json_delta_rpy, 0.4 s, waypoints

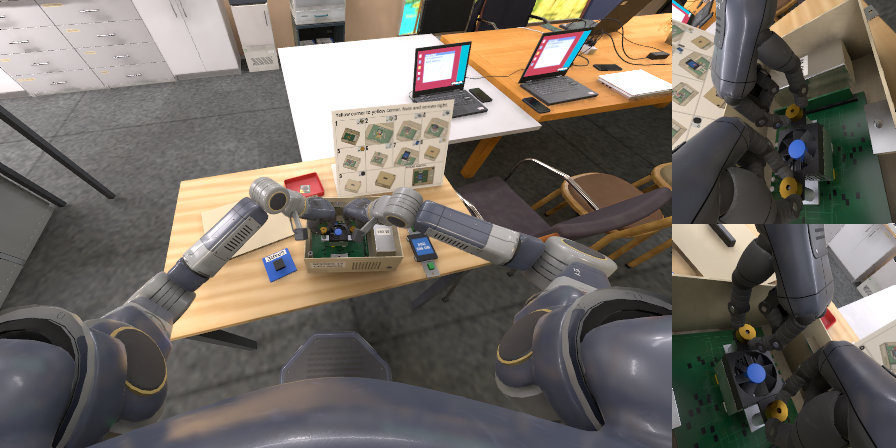R 459 -67 86, 0 0 -100, 77 64 0, 6, tips 15 32 124, 16 62 125, 7 45 63, -10 43 56, -22 42 51. L 460 25 86, 0 0 -100, -43 90 0, 6, tips 15 -32 124, 17 -61 125, 6 -44 63, -10 -42 56, -22 -41 51. Base. Head -2 57. Camera 103 -3 672, 54 -2 -84, -3 -100 0

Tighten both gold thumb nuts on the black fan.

{"right": {"position": {"x": -0.3, "y": 0.3, "z": 0.5}, "grip": 0.00, "thumb": {"thumb_x": 2.0, "thumb_y": 13.0, "thumb_z": -4.0}, "index": {"index_x": 1.0, "index_y": -12.0, "index_z": -4.0}, "middle": {"middle_x": -0.1, "middle_y": -0.2, "middle_z": 0.6}, "ring": {"ring_x": -0.4, "ring_y": 0.4, "ring_z": 0.0}, "little": {"little_x": 0.3, "little_y": 0.0, "little_z": 0.0}}, "left": {"position": {"x": 0.1, "y": -0.2, "z": 1.4}, "rotation": {"roll": -0.5, "pitch": 0.1, "yaw": -3.5}, "grip": 0.00, "thumb": {"thumb_x": 3.5, "thumb_y": -21.1, "thumb_z": -8.0}, "index": {"index_x": 2.2, "index_y": 19.8, "index_z": -7.8}, "middle": {"middle_x": 0.0, "middle_y": -0.1, "middle_z": 0.0}, "ring": {"ring_x": -0.5, "ring_y": 0.5, "ring_z": 0.6}, "little": {"little_x": 0.3, "little_y": 0.0, "little_z": -0.1}}, "base": {"forward": 0.1, "left": -0.1, "turn_left": 0.0}, "head": {"pan": -0.1, "tilt": 0.0}}
